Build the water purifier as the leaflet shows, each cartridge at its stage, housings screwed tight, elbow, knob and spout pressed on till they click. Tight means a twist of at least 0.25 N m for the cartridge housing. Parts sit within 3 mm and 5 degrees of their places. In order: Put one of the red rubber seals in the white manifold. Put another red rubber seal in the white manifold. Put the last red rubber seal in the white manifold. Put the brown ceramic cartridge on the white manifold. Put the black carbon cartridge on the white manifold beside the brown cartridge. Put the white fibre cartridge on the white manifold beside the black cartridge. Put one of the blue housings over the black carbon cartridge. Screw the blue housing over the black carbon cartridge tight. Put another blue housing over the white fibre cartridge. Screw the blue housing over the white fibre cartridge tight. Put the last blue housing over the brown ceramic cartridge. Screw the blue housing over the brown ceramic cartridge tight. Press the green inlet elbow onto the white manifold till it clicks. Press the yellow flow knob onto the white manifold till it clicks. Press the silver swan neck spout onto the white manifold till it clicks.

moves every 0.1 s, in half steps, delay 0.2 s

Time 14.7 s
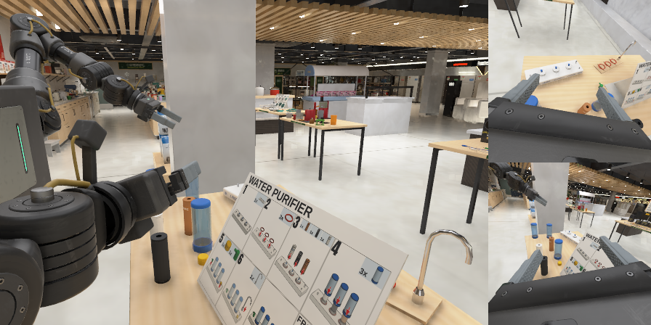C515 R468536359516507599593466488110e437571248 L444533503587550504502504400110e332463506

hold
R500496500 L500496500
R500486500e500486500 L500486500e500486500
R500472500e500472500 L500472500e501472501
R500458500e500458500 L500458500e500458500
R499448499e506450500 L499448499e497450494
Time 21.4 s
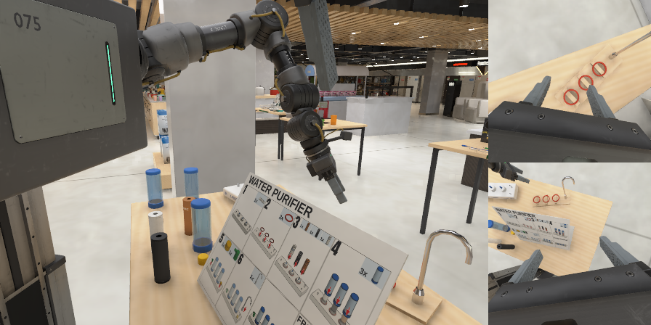C515 R531501310532586539578500437110e474464239 L567576442549586487475500403070e517462479

hold
hold
hold
hold
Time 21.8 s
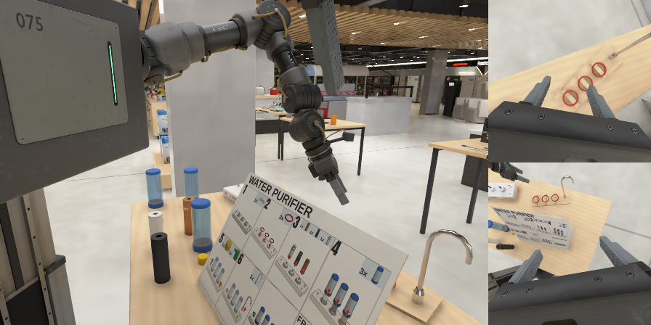C515 R532501309532586539578500437110e474464239 L568576441549586487475500403070e517462479

hold
L501498503
L501494513501498498500
L500486529503496497500
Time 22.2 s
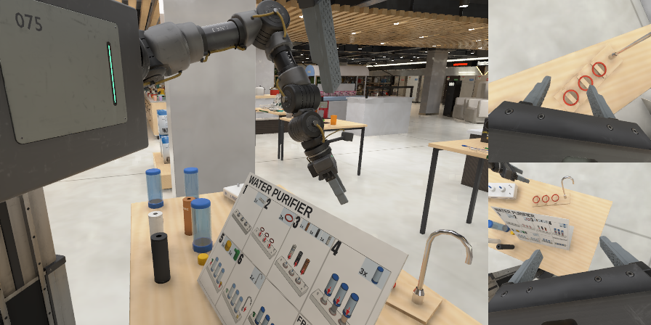C515 R531501309532586539577500437110e474464239 L568576441549586487475500403070e517462479

L500480544503494497500
L502474555503492497500e467490540
L499472565504490495500e458494551
L496470573504486495500e451496557
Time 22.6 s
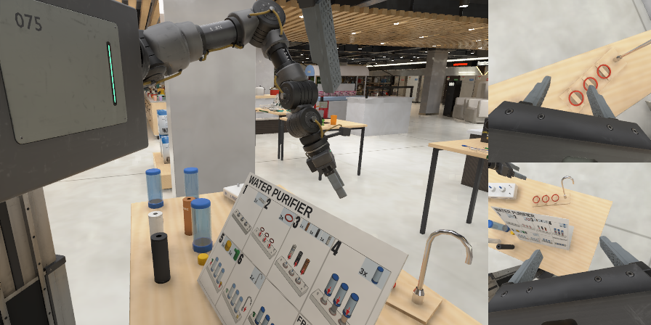C515 R531501309532586539578500437110e474464239 L568573448551586490478502403070e514460482

L492466577502484495500e442498562
L490464577499484493500e433504567
L488466571495482491500e425514572
L486470562491482490500e420528572
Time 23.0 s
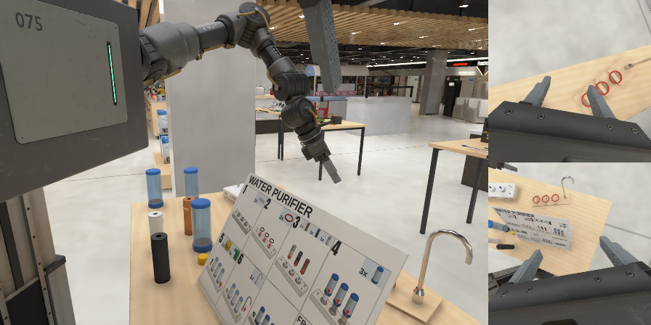C515 R531501309532586539578500437110e474464239 L567567462554584497487504401070e504459493

L484476550488480488500e416546572
L485482539485480489500e419558565
L487488529483480490500e426570554
L486498518482482492500e432576544
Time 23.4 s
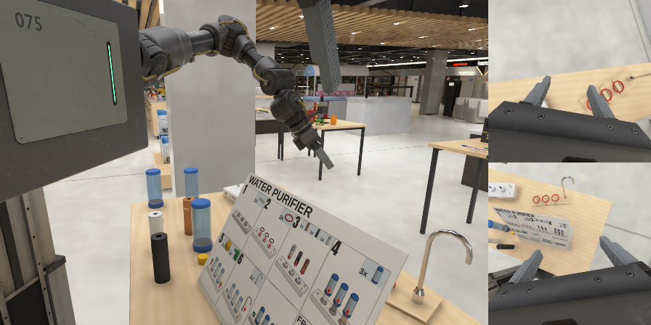C515 R531501309532586539578500437110e474464239 L564561474561579498500498400070e488465508

L485514509485484495500e443590534
L483528503487486499500e458592521
L480540500489488504500e471588511
L477552492494490508500e484588502
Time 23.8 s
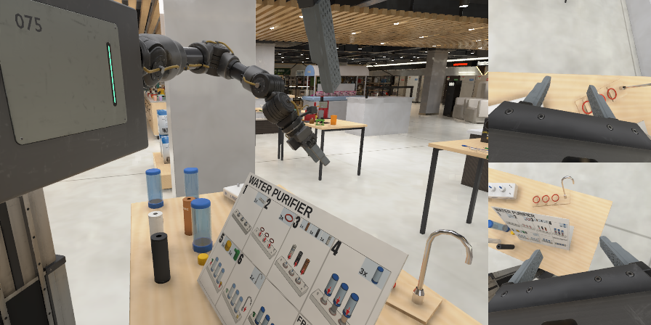C515 R531501309532586539578500437110e474464239 L561562477565576497512486402070e474480518

L477558483496492514500e498584495
L483556469499496513500e513578486
L485556460500500515500e522574479
L490552449501504513500e529572474
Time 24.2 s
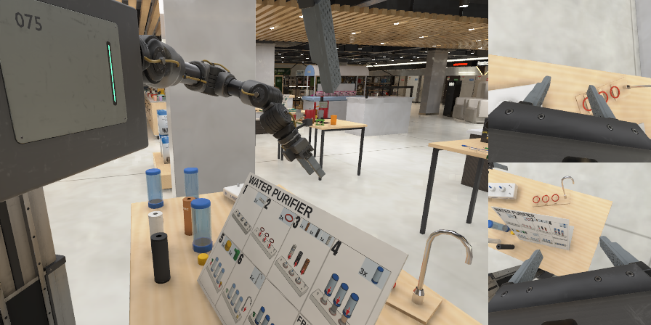C515 R531501309532586539578500437110e474464239 L557572475560580497519482404070e470498519

L497542442501508512500e538562469
L500532436504510511500e546552466
L505522434505512509500e549542463
L508516433507514505500e551536459
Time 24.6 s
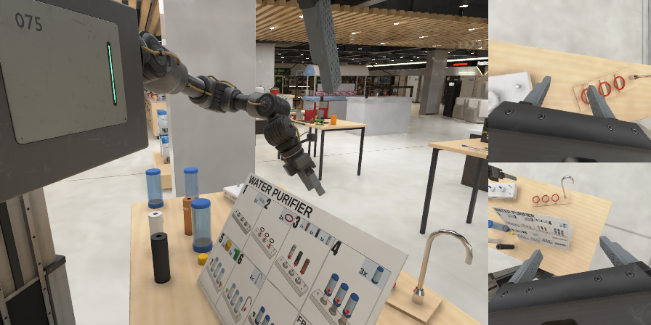C515 R531501309532586539577500437110e474464239 L555582465552585496517484403070e476512514

L511510435509516504500e553528460
L513502440509516504500e553522460
L515496447508516501500e547514462
L513494451508514501500e544508465
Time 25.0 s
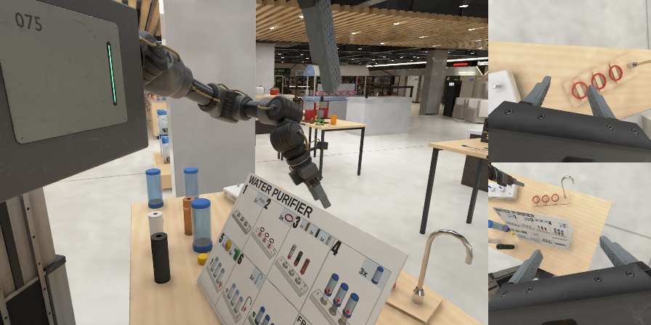C515 R531501309532586539577500437110e474464239 L557585451549587495507490401070e486520506

L512492457509514500500e541504468
L514490464507512499500e534500472
L510492474507510499500e528500477
L509492480504506500500e522498481
